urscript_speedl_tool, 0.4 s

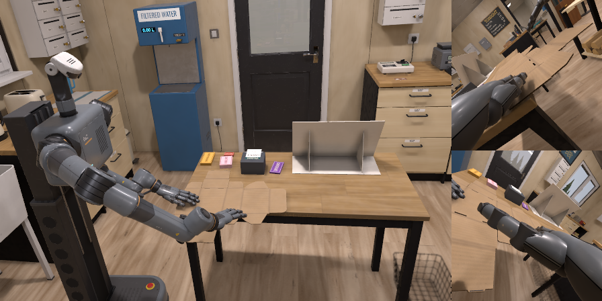R -83 883 1078, 9 97 20, 61 -22 76, 93, tips 121 38 50, 33 143 96, 6 153 101, -22 144 97. L -305 957 1354, 23 97 -3, -97 23 13, 28, tips 58 -104 74, 33 -143 96, 6 -153 101, -22 -144 97. Base. Camera 1725, -4 44 90, 100 8 0

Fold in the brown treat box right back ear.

speedl(in_tool([-0.003, -0.017, 0.047, 0.00, 0.00, 0.00]), a=5) # right
rq_move(0) # right
set_thumb([-0.001, -0.062, -0.030]) # right
set_index([0.000, 0.000, 0.000]) # right
set_middle([0.000, 0.000, 0.000]) # right
set_ring([0.000, 0.000, 0.000]) # right
speedl(in_tool([-0.002, -0.007, -0.041, 0.00, 0.00, 0.00]), a=5) # left
rq_move(227) # left
set_thumb([0.000, 0.000, 0.000]) # left
set_index([0.000, 0.000, 0.000]) # left
set_middle([0.000, 0.000, 0.000]) # left
set_ring([0.000, 0.000, 0.000]) # left
set_base([0.000, 0.000, 0.000])
